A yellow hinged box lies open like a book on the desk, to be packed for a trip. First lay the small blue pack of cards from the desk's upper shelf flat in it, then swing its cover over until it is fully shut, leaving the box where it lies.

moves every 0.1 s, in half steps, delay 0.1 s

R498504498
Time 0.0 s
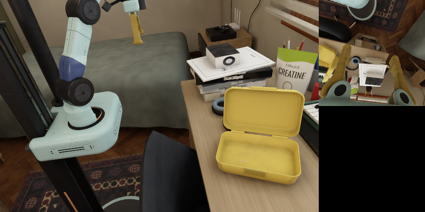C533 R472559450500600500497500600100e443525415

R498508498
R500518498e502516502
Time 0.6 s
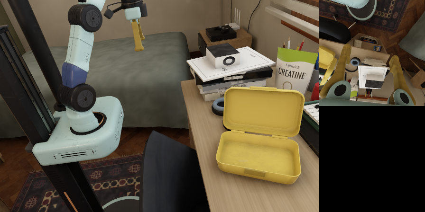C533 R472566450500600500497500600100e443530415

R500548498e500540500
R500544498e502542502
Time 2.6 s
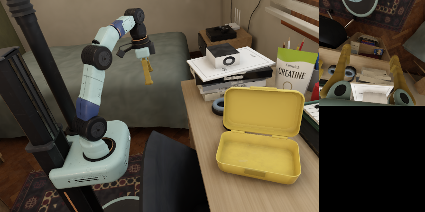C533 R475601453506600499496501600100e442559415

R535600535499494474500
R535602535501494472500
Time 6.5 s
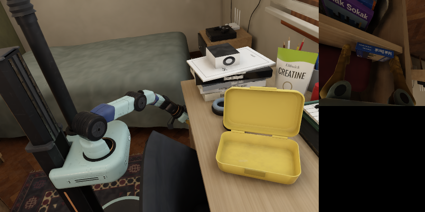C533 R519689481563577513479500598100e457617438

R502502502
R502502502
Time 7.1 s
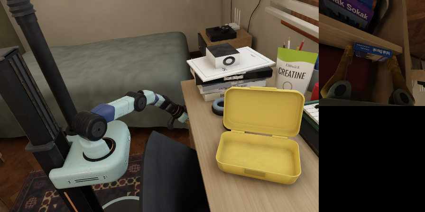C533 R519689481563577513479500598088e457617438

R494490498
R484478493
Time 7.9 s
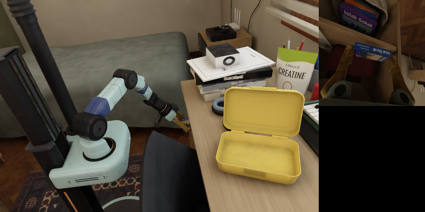C533 R502677470559580508483503599088e453592439

R450430430488514514500
R454426430490514512500
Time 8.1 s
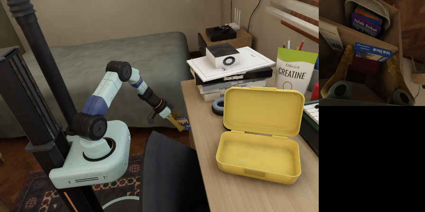C533 R497669463555583502487506599088e450582436

R460424431490512512500
R466424429492512510500
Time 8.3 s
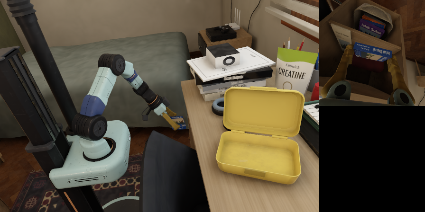C533 R492660455552585497491508599088e447573431

R475424427494510508500
R481422427496508506500
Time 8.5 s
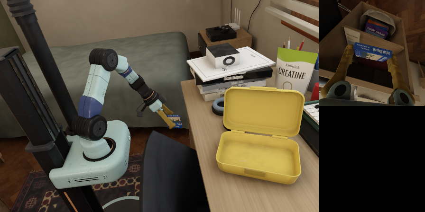C533 R489652448549587494495510599088e444565425

R489424426496508504500
R499426422498510504500
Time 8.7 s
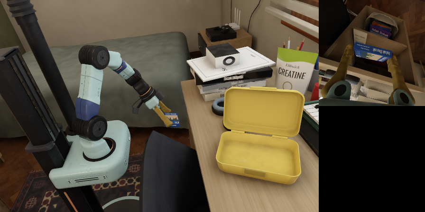C533 R487643440548588492497510599088e440558416

R509428420498510502500
R519430419496510498500
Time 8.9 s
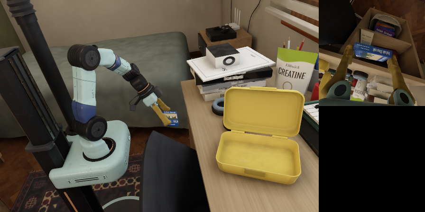C533 R487635432546588491500510599088e436554407

R527434417496512498500
R535438415494512496500
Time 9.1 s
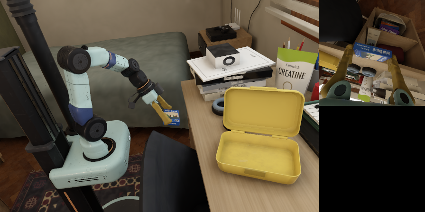C533 R489627423546588489503511599088e431552399

R541444413492514496500
R547448414492516496500
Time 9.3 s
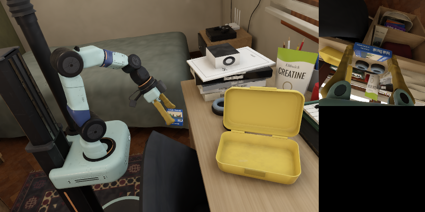C533 R493621414547587486507512599088e428552395

R553454414494516496500
R559458412494518496500
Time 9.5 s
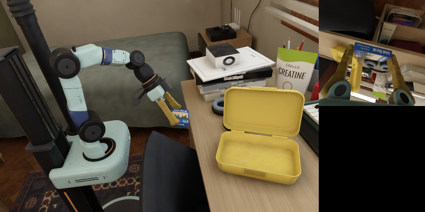C533 R498615405546587482513514598088e427552394

R567464414494518496500
R571472418496516496500
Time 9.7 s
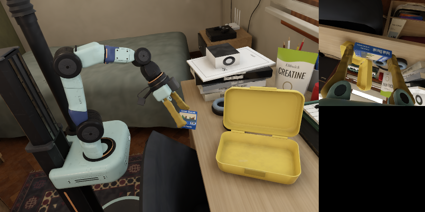C533 R504611396545586478520515597088e428552395

R577480423498514494500
R583486425500514492500
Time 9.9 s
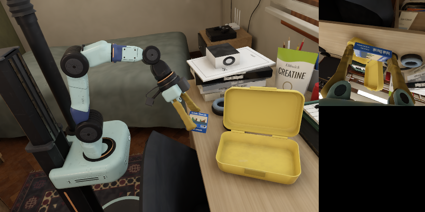C533 R512608387545586475525515596088e434552395

R589494429500512488500
R592500435502510486500
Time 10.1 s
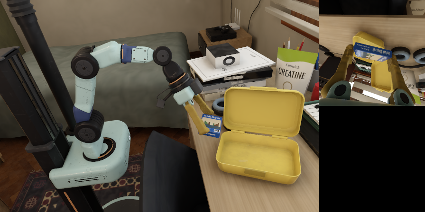C533 R521607379545585473530513594088e442554394

R596504443505508484500
R600508449505506480500
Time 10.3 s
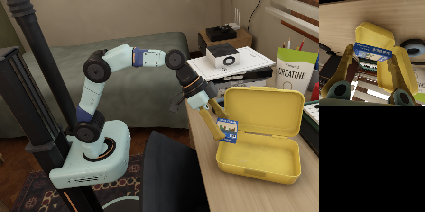C533 R531607373548584473534511593088e450557393

R591512461505504478500
R577512473505502480500
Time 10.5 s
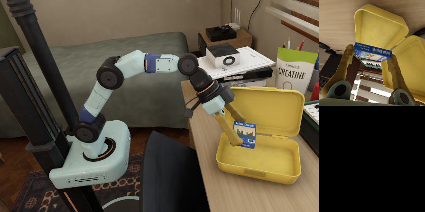C533 R541608368552581474537506593088e458562390

R555508484504500486500
R534504491502500490500
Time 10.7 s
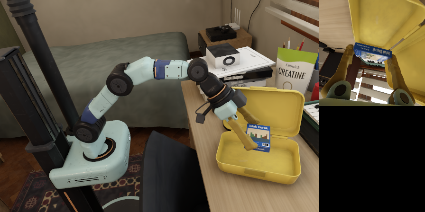C533 R548610365557579475538502593088e464567388

R518502497
hold
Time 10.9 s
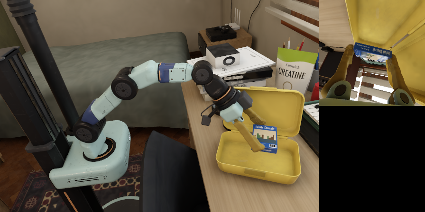C533 R551610364559577475538501592088e466570387

hold
hold
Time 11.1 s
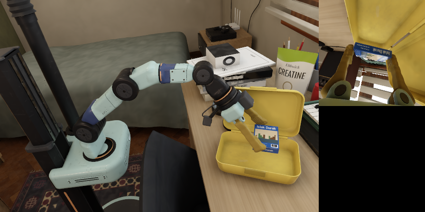C533 R552610364559577475538501593088e467571387

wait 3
R498502500
hold
hold
R498520500500498498500
R498540498
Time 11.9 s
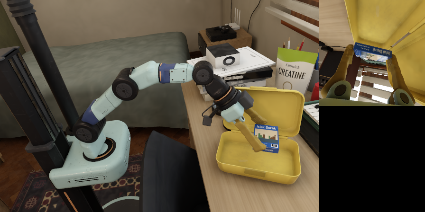C533 R552610364559577475538501593088e467571387

R498554498
R498560498502498500500
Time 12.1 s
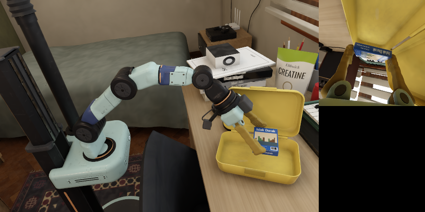C533 R552614364560576476537500593088e466570387

R500556498
R500548498
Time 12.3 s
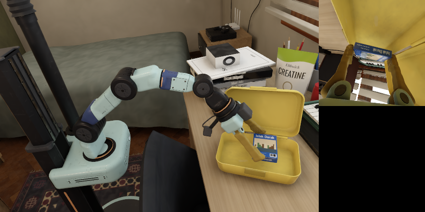C533 R552620364560576477536500593088e466570387

R498540500
R498534502
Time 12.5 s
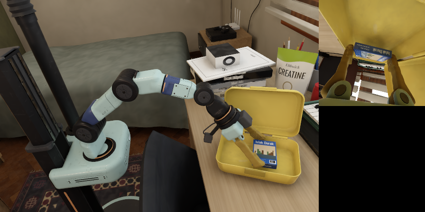C533 R552625364560576477536499593088e467571386

R498524502
R498518500500500500510
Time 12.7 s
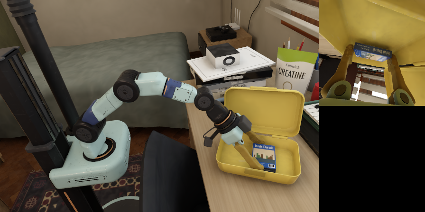C533 R552628364560576477536499593088e468572386

R500510500500500500505
hold
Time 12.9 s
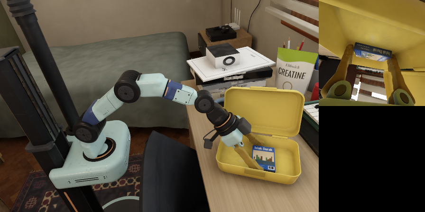C533 R552630364561576477536499593088e468572386

hold
hold
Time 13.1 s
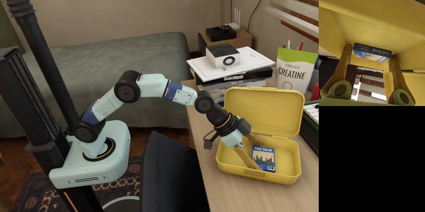C533 R552630364560576477536500593094e468572386

hold
hold
hold
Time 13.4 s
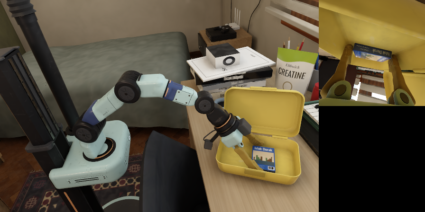C533 R552631364560576477536499593093e468572386

R498492500
R498480500
R500460500
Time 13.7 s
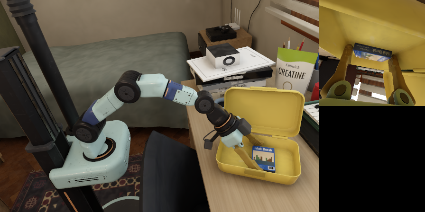C533 R552630364560577477536499593093e468572386

R500444500
R498428502
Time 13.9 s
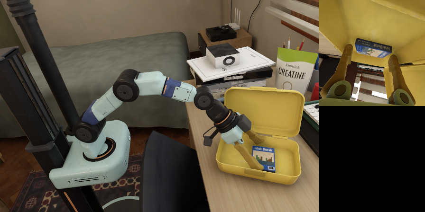C533 R552626364560576477536499593093e467571386

R492418506500500500495
R481414515
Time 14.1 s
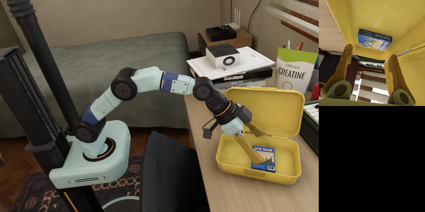C533 R552618364560576477536499593093e466570386

R471412527500502500490
R465410533
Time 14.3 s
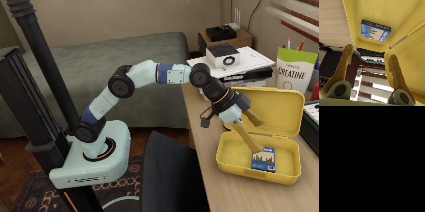C533 R550608365560576477536499593093e464568387

R463412537500502498496
R466422547498504498500
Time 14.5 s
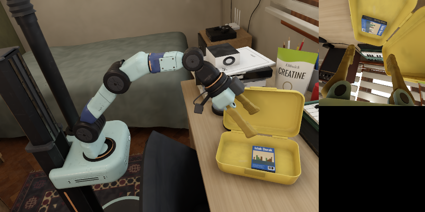C533 R546598369560576476537499593083e461565389

R472434561498506498500
R487460582498508496500
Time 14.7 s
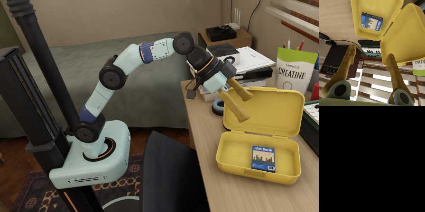C533 R542589374561576475538500592079e459563391

R501488592496512492500
R515520587496514492500
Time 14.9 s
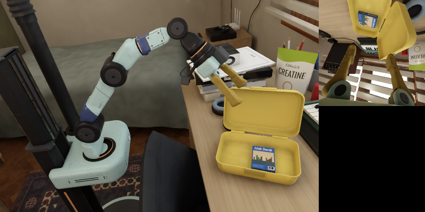C533 R541583382561574473541500591079e459563395

R524544569498512494500
R529562531500508496500
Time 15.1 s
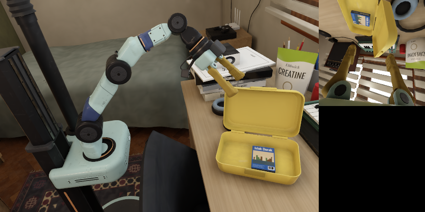C533 R542584392562572468546500589079e461565401

R530570495500504498500
R525564481500504498500
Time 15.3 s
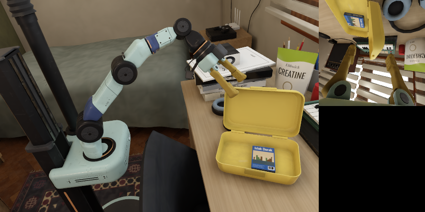C533 R545590396562571466549500587079e463567404

R519552485
R510530492
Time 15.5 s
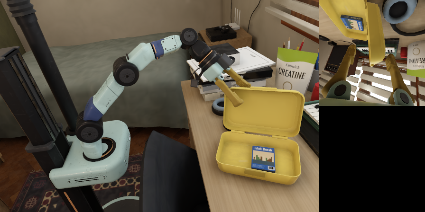C533 R548597394561571465550500586079e464568403

R502512496
hold
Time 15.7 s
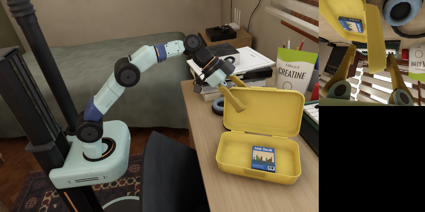C533 R550601393561570464551499586079e465569403

hold
R493496484504504498500
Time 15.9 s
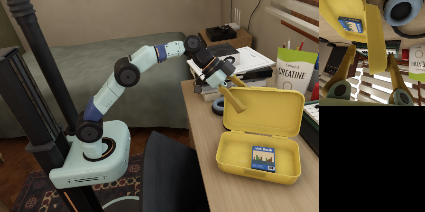C533 R550601393562570465551499586079e465569403

R485490465508510496500
R480486449514518492500
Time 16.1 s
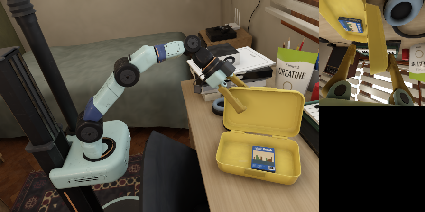C533 R549600392561570465551498586079e464568402

R476486441520522489500
R474494437522526487500
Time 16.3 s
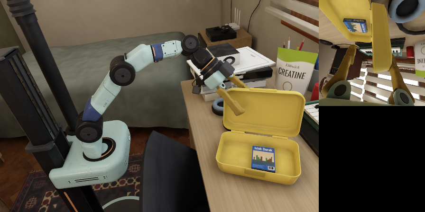C533 R547598387561571465556493582079e462565399

R474500435522528487500
R474500435522528487500
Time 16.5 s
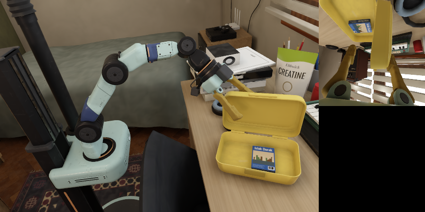C533 R545597380562571465563483576079e458562396

R474500437522526489500
R476518443518524489500
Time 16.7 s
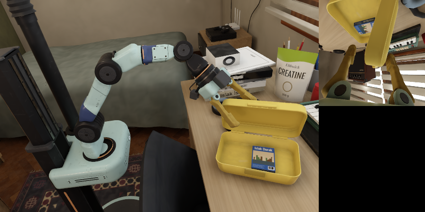C533 R542597373562570465569473567079e455560394

R480538451516522491500
R483548459514518492500
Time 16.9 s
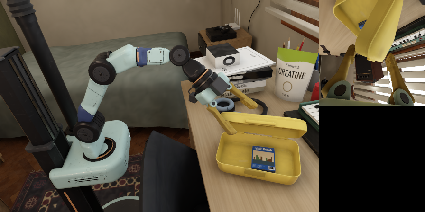C533 R540598367562570465573465558079e452559391

R487550468512516492500
R489550474512516492500
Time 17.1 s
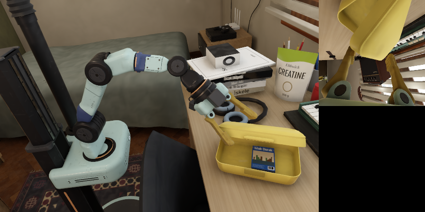C533 R538603362562571465576459551079e451558390

R491548476510514494500
R491544474506508498500
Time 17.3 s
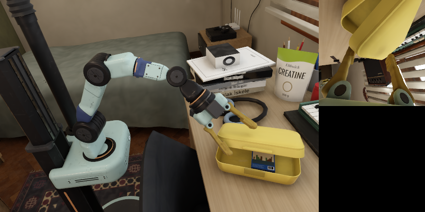C533 R537608359562570465577455545079e451558389

R491542474504504500500
R489540476
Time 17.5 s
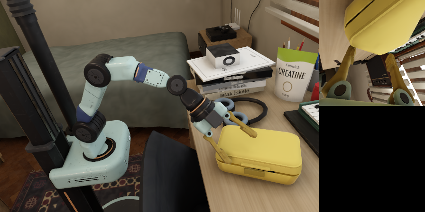C533 R536613356561571465578453541079e452559388

R491538480
R494530488
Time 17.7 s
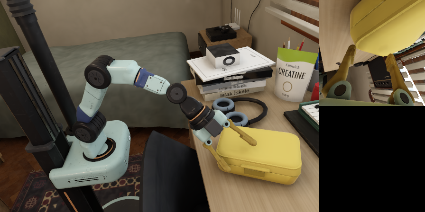C533 R535617353561571465578452540079e452559387

R498520496
R498514500
